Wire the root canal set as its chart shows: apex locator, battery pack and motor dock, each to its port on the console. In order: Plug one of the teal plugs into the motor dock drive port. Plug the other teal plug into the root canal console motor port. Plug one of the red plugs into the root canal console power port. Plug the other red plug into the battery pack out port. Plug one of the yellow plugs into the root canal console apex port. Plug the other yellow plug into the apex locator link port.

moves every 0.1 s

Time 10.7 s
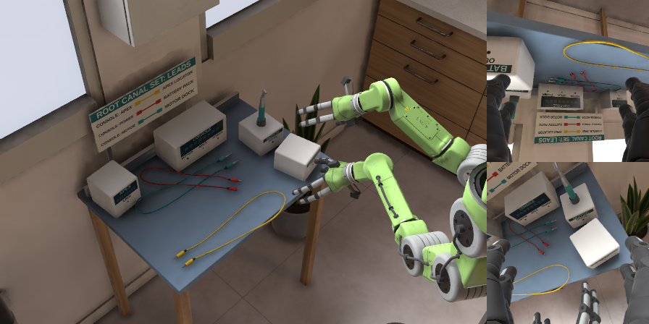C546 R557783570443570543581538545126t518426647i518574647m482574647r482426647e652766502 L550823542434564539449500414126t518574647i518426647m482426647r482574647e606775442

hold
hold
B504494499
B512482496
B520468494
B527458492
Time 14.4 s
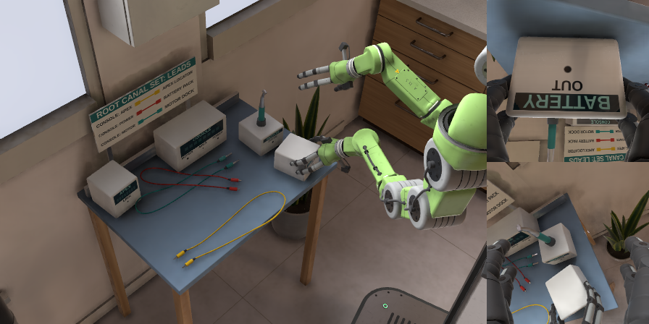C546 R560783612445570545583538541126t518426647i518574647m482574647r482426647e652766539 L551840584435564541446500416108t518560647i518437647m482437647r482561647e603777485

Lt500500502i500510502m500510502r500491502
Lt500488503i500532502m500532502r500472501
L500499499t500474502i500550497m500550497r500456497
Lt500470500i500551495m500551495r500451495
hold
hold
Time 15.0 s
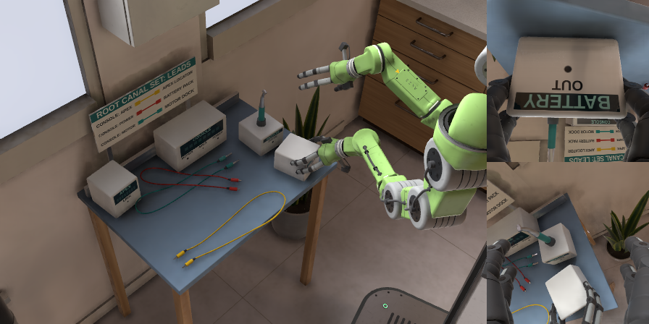C546 R560783612445570545583538541126t518426647i518574647m482574647r482426647e652766539 L551840584435564541446500416104t518559648i518439647m482439647r482559647e603777485

hold
L500500490500505500500
L500500482500510500500
L500500475499512500500
L501500472500513500500
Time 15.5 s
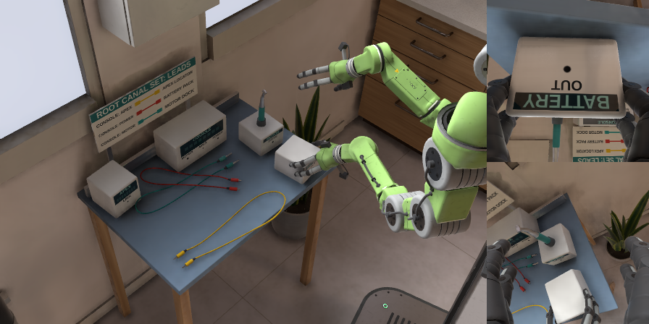C546 R560784612445571545583538541126t518426647i518574647m482574647r482426647e652766539 L551840580442564549435500424104t518558648i518439647m482439647r482558647e603780476

L501500473500511500500
L502500478500508500500
L501500485
hold
hold
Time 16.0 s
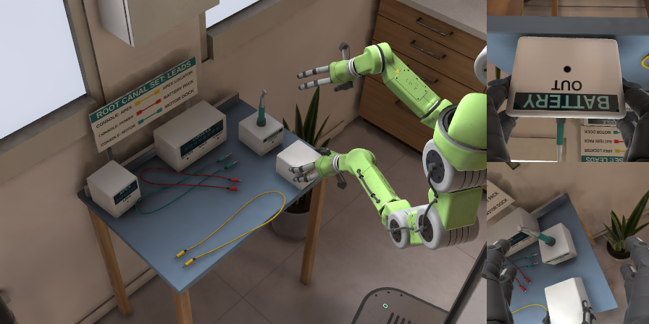C546 R560783612445570545583538541126t518426647i518574647m482574647r482426647e652766539 L551840574447564556428500431104t518559648i518439647m482439647r482558647e604781466

hold
L500499498t500480501i500539499m500539499r500463498
L500499500t500493501i500513502m500513502r500487501
Lt500501500i500499500m500499500r500501500
L500498500t500501500i500499500m500499500
L500489500t500501500i500499500m500499500r500502500
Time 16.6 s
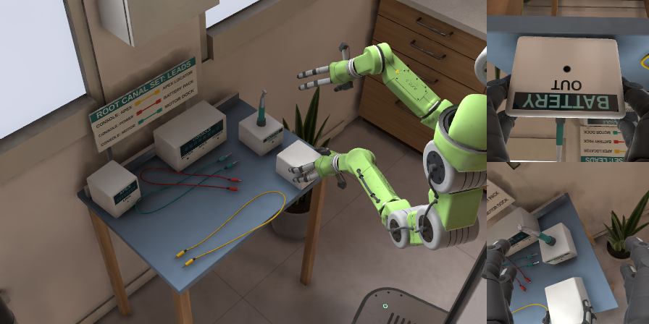C546 R560783611445570545583538542126t518426647i518574647m482574647r482426647e652766539 L551839574447564555428500431108t518561648i518436647m482436647r482560647e604781466

L501480500t500502500i500499500m500499500r500502500
L501476500t500506500i500495500m500495500r500506500
L501481499t500510500i500491500m500491500r500512500
L500489499t500511499
L500496499t500507499i500496500m500496500r500506499
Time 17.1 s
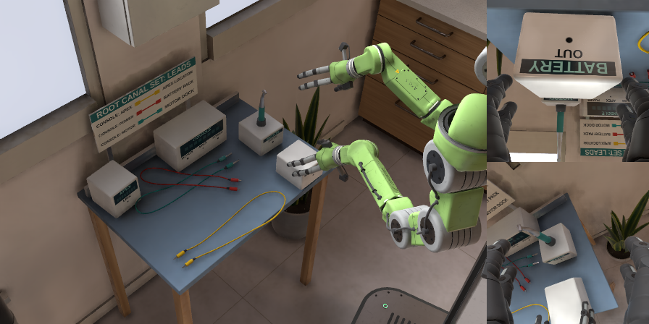C546 R560783612445570545583538541126t518426647i518574647m482574647r482426647e652766539 L551831574447564555428500430126t518572648i518427647m482427647r482572647e604780465

Lt500502499
hold
Lr500501500
hold
hold
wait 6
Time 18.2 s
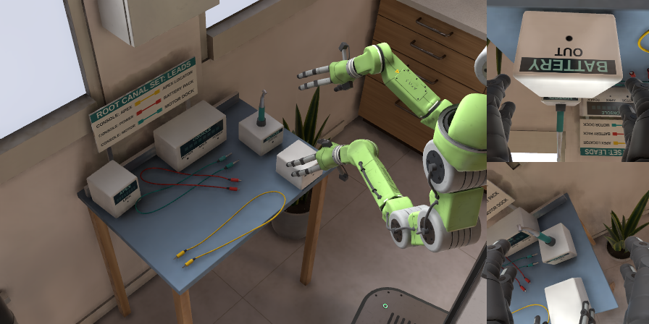C546 R560783612445570545583538541126t518426647i518574647m482574647r482426647e652766540 L551831574447564555428500430126t518574647i518426647m482426647r482574647e604780465

hold
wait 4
R488511489503498498500 L498483497495505505500t500494500i500506500m500506500r500494500
R474524479507495496500 L494467492490509510500t500489500i500511500m500511500r500489500
R462537474510492494500 L484461478485513514500t500489500i500511500m500511500r500489500
R455542477512491494500 L473467464482515515500t500491500i500511500m500511500r500490500
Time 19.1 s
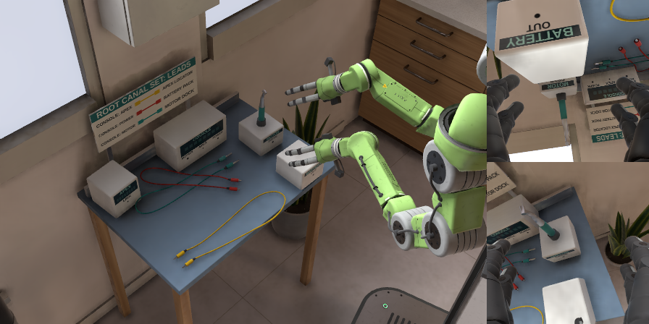C546 R548795605446569548581528551126t518426647i518574647m482574647r482426647e650768540 L547819568445565552421479443108t518562647i518438647m482438647r482562647e604778463

R451546486513491493500 L465475456482516515500t500494500i500511500m500511500r500489500
R450547498513490493500 L462480452482515515500t500495500i500511500m500511500r500489500
R452546512513490493500 L462482451482514515500t500495500i500511500m500511500r500490500e506491479
R457542521512491493500 L463480452482515515500t500493499i500511497m500511497r500489498e507490483
R467532522509493495500 L464478454481515515500t500492500i500511493m500511493r500489494e507490487
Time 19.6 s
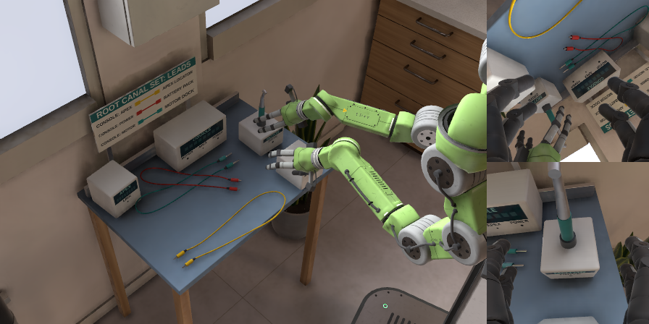C546 R524818608448565554574504567126t518426647i518574647m482574647r482426647e631771545 L527808544442566548419445478080t518552646i518456645m482456645r482545646e607774451

R478522519506495497500 L464476454480515515500t500492500i500512487m500512487r500488489e506491492
R490510511e487499507 L465473454480516515500t500491497i500512487m500512487r500488486e504489496
R498502504501499500500e496502503 L465473454480516515500t500491493i500511491m500511491r500489490e502489499
Re499501501 L467472456480516514500t500491490i500503496m500504496r500492495e500495500
L470474460481515513500t500489487i500502499m500502499r500498498
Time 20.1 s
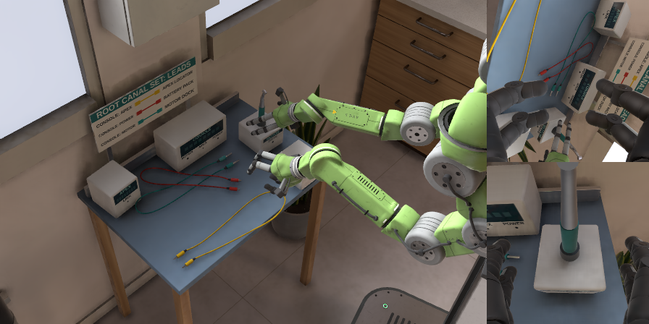C546 R520822612447564555572500569126t518426647i518574647m482574647r482426647e624770549 L510795521438566542436426522049t518536638i518471631m482471631r482528631e609769449

L475479469484512510500t500490491i500503500m500503500r500497499
L483485478488508507500t500492495
L491491488t500499504i500507498m500507498r500492498
L498496495498501502500t500506504i500501500m500501500r500499500
L501499499t500501498
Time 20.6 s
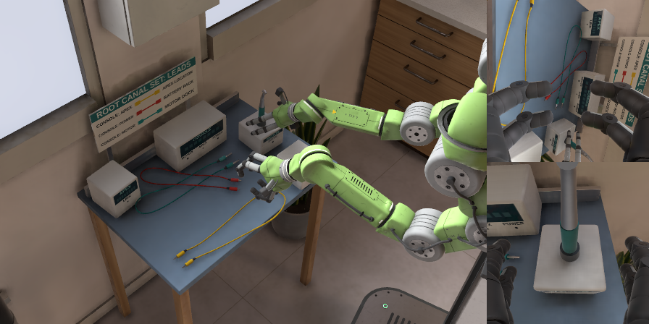C546 R520822612447564555572500569126t518426647i518574647m482574647r482426647e624770549 L503790513437567539446426539040t518532635i518476630m482476630r482524630e607768450

Lt500498496r500503501
hold
Lt500498499
R501500501 Lt500497500
R501500502 L501500501
hold
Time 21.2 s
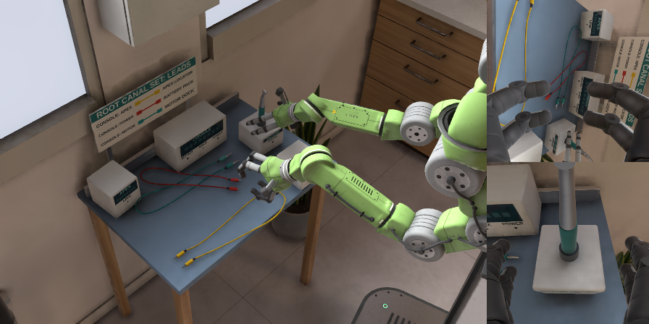C546 R520822613447564555572500569126t518426647i518574647m482574647r482426647e624770549 L503790513436567539446425539036t518526631i518475631m482475631r482526631e607768450

L501499500
hold
hold
R501514499501502500500
R501527498501503500500
R502532497500503500500
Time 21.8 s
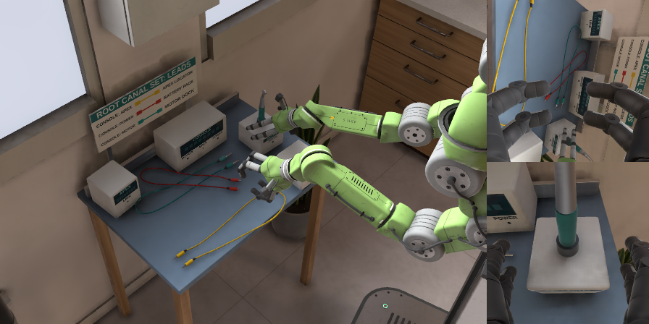C546 R520829613449564557574500567126t518426647i518574647m482574647r482426647e622771549 L503790513436567539446425539035t518526631i518475631m482475631r482526631e607768450

R501526498
R501525499e496503501 Le500494500
R501521499
R502512499
R501504499
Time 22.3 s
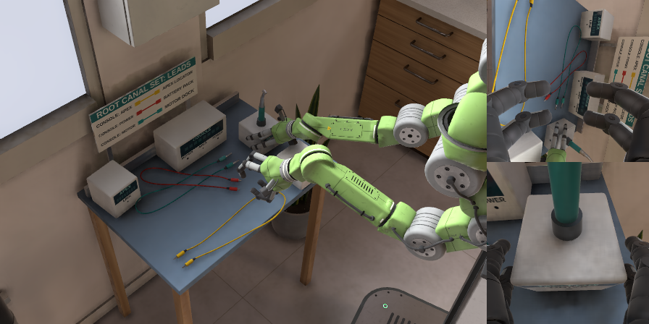C546 R520840612449564557575500567126t518426647i518574647m482574647r482426647e620773550 L503790513436567539446425539035t518526631i518475631m482475631r482526631e607766450

R501500500
Rt500503500i500497500m500497500r500503500
Rt500508500i500492500m500492500r500508500
Rt500512500i500488500m500488500r500512500
Rt500510500i500489500m500489500r500511500
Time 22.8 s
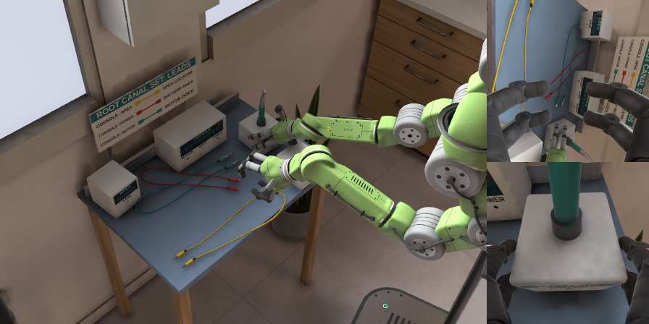C546 R520840613449564557575500567110t518437647i518563647m482563647r482437647e620773550 L503790513436567539446425539035t518526631i518475631m482475631r482526631e607766450

Rt500508500i500496500m500496500r500504500
Rt500501500
Rt500506502i500482502m500482502r500518502
Rt500519503i500462500m500462500r500538500
Rt500530501i500449495m500449495r500550495
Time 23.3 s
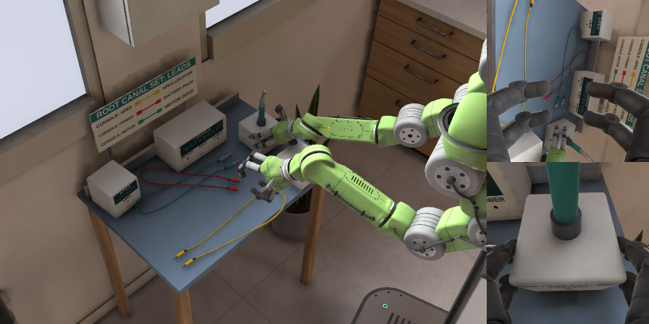C546 R520840613449564557575500567104t518439648i518559647m482559647r482440647e620773550 L503790513436567539446425539035t518526631i518475631m482475631r482526631e607766450

Rt500530501i500451495m500451495r500550495
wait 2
R496499506
R492499512500499500500
R488499517
R485499521500499500500t500529501i500453496m500453496r500548496
